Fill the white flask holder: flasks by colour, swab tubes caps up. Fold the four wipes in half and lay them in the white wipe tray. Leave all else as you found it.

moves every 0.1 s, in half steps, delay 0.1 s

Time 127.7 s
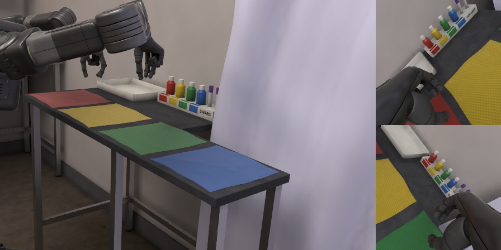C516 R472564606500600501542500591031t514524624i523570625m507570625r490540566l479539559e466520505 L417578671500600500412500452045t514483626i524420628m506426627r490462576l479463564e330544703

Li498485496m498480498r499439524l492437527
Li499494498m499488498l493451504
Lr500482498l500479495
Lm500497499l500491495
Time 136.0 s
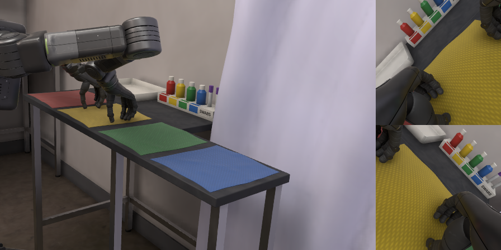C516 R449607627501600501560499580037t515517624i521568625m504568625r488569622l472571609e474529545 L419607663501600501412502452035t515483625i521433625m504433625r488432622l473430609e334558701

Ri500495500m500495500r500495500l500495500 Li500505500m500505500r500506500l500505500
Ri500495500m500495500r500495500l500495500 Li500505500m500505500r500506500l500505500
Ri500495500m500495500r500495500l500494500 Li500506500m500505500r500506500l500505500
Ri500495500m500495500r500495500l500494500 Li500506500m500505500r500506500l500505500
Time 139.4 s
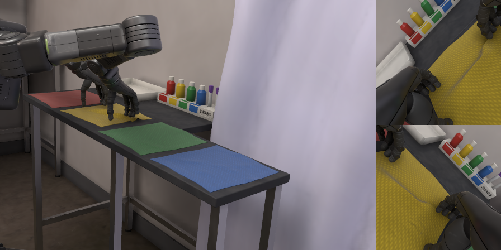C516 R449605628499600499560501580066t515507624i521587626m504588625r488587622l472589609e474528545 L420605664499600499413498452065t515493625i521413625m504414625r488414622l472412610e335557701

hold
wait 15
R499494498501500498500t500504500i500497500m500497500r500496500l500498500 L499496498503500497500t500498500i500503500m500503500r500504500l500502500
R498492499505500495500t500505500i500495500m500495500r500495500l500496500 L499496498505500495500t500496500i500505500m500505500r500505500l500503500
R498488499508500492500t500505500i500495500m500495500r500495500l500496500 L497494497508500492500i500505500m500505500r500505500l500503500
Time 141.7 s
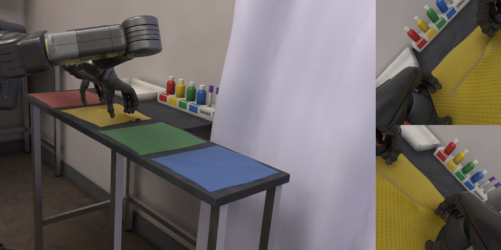C516 R449602628508599507560490580052t515514624i521580625m504581625r488580621l473581609e474528544 L420604664508599507413510452054t515488625i521419625m504419625r488419621l473416611e334558701

R511490510506500492500t500499500i500499500m500499500r500501500l500502500e499496504 L498494499508500492500t500500499i500501500m500501500l500498499
R518494514i500501500e499498504 Lt500493500i500504500m500503500l500501500
R521500515501500498500i500501500e499500504 Lt500503500i500498500m500499500
R518508512502500499500i500501500e501506502 L499502498l500501500
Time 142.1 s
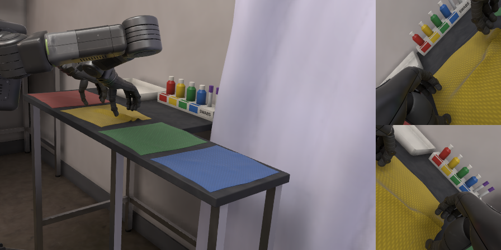C516 R452601630513599511559484579051t515514624i521580625m504580625r488580621l473583609e474528545 L420603664513599511414517453047t515484624i521422625m504421625r488419621l473416609e333559701

R510516508 L499508496
R505520503 L497510497
R501514502 L498506499
R498506501
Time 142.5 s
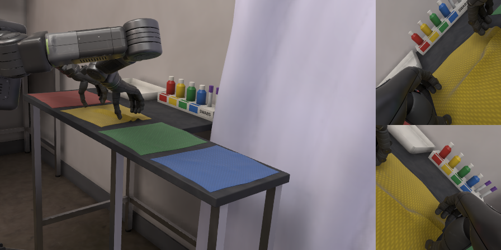C516 R455604632513599511559483579051t515514624i521580625m504580625r488581621l473583609e474530545 L420605664513599511414517453051t515486624i521420625m504420625r488419621l472417609e333560701

L499500498
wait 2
R499500498 L500498500
R499502498 L500500500
hold
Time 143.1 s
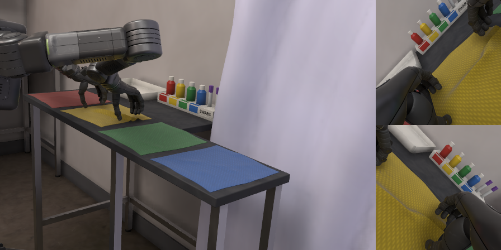C516 R455605632513599511559483579051t515514624i521580625m504580625r488581621l473583609e474531546 L420605664513599511414517453052t515486624i521420625m504420625r488419621l472417609e333560701

R499502498 L498502501
L500502500
R500502500 L500502500
R500502500 L499502498
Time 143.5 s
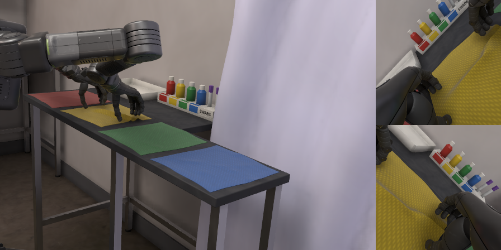C516 R455606632513599511559483579051t515514624i521580625m504580625r488581621l473583609e475531546 L420606665513599511414517453052t515487624i521420625m504420625r488419621l472417609e333560701

hold
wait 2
L500502500t500500501
hold
Rt500499500
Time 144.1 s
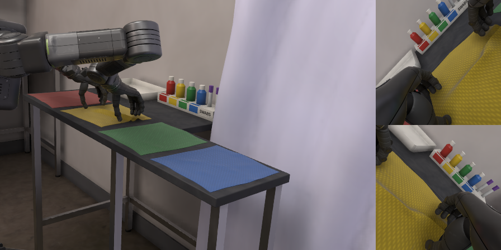C516 R455606632513599511559483579051t515514624i521580625m504580625r488581621l473583609e475532546 L420606664513599511414516453052t515487624i521420625m504420625r488419621l472417609e333560701

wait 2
R498502499
R495502495 L498502499t501500500
R492502494
R491500490 L495502497
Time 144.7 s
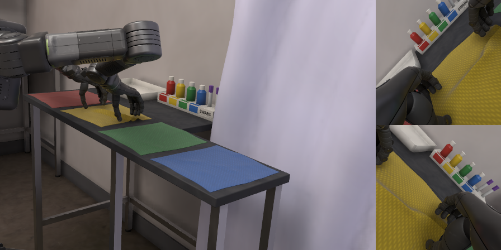C516 R454606632513599511559483579050t514515624i521580625m504580625r488581621l473583609e475532546 L420606664512599511414516452051t515486625i521420625m504420625r488419621l472417609e333560701

R489502489
R487502489 L495500497
R487502489t501495501 L495502497t501502500
R486502487
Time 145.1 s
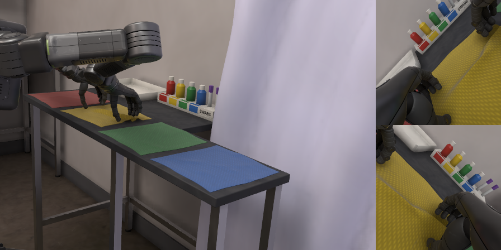C516 R453606630513598511559483579048t514517624i521580625m504580625r488581621l473583609e475532545 L419606664513599511414516453050t515485625i521420625m504420625r488419621l472417609e333560701

R486504487t502492501 L495502495
R486504487t502491501
R484504488t502489501 Lt501504500
R484504488t502488501 L495502495t501505500
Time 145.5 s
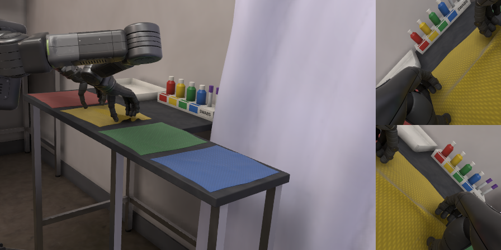C516 R451606629513598512559483579046t514519624i521580625m504580625r488581621l473583609e475533545 L419606664513599511414517453049t515484624i521420625m504420625r488419621l472417609e333561701

R486504487t502487500 Lt501506500
R489504489t503486500
R491506490t503485500 Lt501507500
Lt501508500
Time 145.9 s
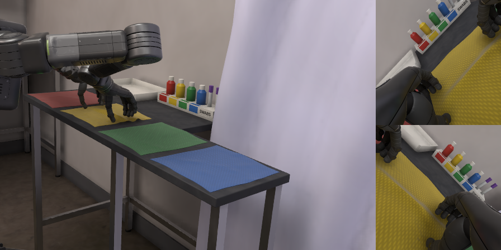C516 R449606627513598512559483579049t515516624i521580625m504580625r488581621l473583609e475533545 L419606664513599511414517453049t515484624i521420625m504420625r488419621l472417609e333561701

Rt502486500
R495506495t502485500
Lt501507500
R495504495t502482500i500502500m500503500r500502500l500502500 Lt501510500i500497500m500497500r500498500l500498500
R495502495t502476498i500508500m500508500r500508500l500507500 L497498497t501517500i500492500m500492500r500492500l500492500
R495498495t502473497i500509500m500509500r500509500l500507499 L497494497t501520500i500491500m500491500r500491500l500492499
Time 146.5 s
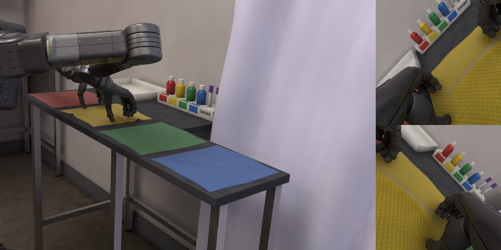C516 R449606627513598512559483579051t515515624i521580625m504580625r488581621l473583609e475533545 L419606664513599511414517453052t515486624i521420625m504419625r488419621l472417609e333561701

R497496497495500505500t502475497 L499492496497500505500t501518499
R500494500492500508500t501482497l500502499 L501492498492500508500t500512499
R505494505489500511500t500495499 L504492501490500511500t500502500
R506496507489500513500t498512502 L502496501489500513500t499492501
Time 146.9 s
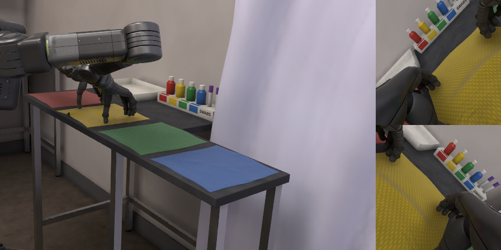C516 R448605627510599508560488579086t517488622i521589625m504589625r488589621l473587610e475532544 L419605663510599509413513452080t516506623i521411625m504411625r488410621l473412609e334560701

R506500507487500514500t498516503 L502500501487500514500t499490501
R504502507489500513500t498514502e496488509 L504502501489500513500t499492500
R502504506494500510500e498492507 L502504499494500508500t500496500
R501504502t500503500 L499506498497500503500t500498500
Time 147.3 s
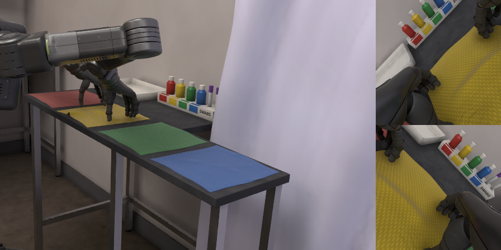C516 R449606628500600499560500580073t515501624i521589625m504589625r488590621l473588609e474529545 L419605663500600500413500452072t515498624i521411625m504410625r488410621l473412609e335558701

R499502498500500500500
L499500498
hold
hold
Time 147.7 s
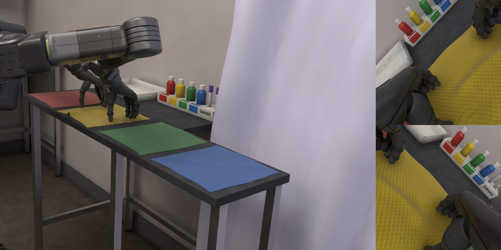C516 R450607628498600499560502580070t515504624i521589625m504589625r488590621l473588609e474529546 L419606663499600499413498452070t515496624i521411625m504410625r488410621l473412609e335559701

hold
R499500498 L498500499
R498502499 L498502499
R498506499 L498506499
R498506499 L499506498
